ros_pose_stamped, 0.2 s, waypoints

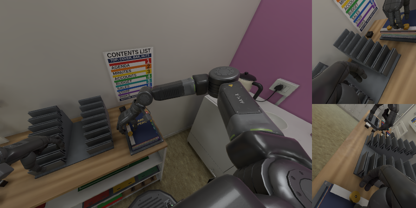R 420 -38 102, 0 0 -100, 12 99 0, 36, tips 15 21 124, 23 72 125, 6 72 125, -10 40 66, -21 40 59. L 379 258 161, 0 0 -100, -86 50 0, 62, tips 15 -8 124, 24 -85 125, 6 -85 125, -10 -41 66, -21 -39 60. Base. Camera 77 -34 577, 67 -31 -67, -41 -91 1
right_pose: {position: {x: 0.4202, y: -0.0384, z: 0.1018}, orientation: {x: -0.061, y: -0.998, z: 0.001, w: 0.001}}
right_gripper: {position: 0.0361}
right_thumb: {thumb_x: 0.0150, thumb_y: 0.0209, thumb_z: 0.1243}
right_index: {index_x: 0.0234, index_y: 0.0720, index_z: 0.1254}
right_middle: {middle_x: 0.0060, middle_y: 0.0722, middle_z: 0.1253}
right_ring: {ring_x: -0.0098, ring_y: 0.0401, ring_z: 0.0659}
right_little: {little_x: -0.0209, little_y: 0.0396, little_z: 0.0593}
left_pose: {position: {x: 0.3791, y: 0.2578, z: 0.1613}, orientation: {x: 0.499, y: -0.867, z: -0.001, w: 0.002}}
left_gripper: {position: 0.0618}
left_thumb: {thumb_x: 0.0149, thumb_y: -0.0084, thumb_z: 0.1245}
left_index: {index_x: 0.0239, index_y: -0.0852, index_z: 0.1254}
left_middle: {middle_x: 0.0065, middle_y: -0.0852, middle_z: 0.1255}
left_ring: {ring_x: -0.0098, ring_y: -0.0406, ring_z: 0.0656}
left_little: {little_x: -0.0214, little_y: -0.0393, little_z: 0.0597}
base: {forward: 0.0000, left: 0.0000, turn_left: 0.000}

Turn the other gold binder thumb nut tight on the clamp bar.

right_pose: {position: {x: 0.4159, y: -0.0380, z: 0.0957}, orientation: {x: -0.001, y: -1.000, z: 0.000, w: 0.001}}
right_gripper: {position: 0.0365}
right_thumb: {thumb_x: 0.0152, thumb_y: 0.0204, thumb_z: 0.1244}
right_index: {index_x: 0.0233, index_y: 0.0720, index_z: 0.1254}
right_middle: {middle_x: 0.0060, middle_y: 0.0722, middle_z: 0.1252}
right_little: {little_x: -0.0207, little_y: 0.0396, little_z: 0.0595}
left_pose: {position: {x: 0.3790, y: 0.2580, z: 0.1622}, orientation: {x: 0.499, y: -0.867, z: 0.000, w: 0.002}}
left_gripper: {position: 0.0621}
left_thumb: {thumb_x: 0.0150, thumb_y: -0.0083, thumb_z: 0.1244}
left_index: {index_x: 0.0239, index_y: -0.0854, index_z: 0.1254}
left_middle: {middle_x: 0.0065, middle_y: -0.0854, middle_z: 0.1255}
left_ring: {ring_x: -0.0099, ring_y: -0.0406, ring_z: 0.0651}
left_little: {little_x: -0.0210, little_y: -0.0391, little_z: 0.0591}
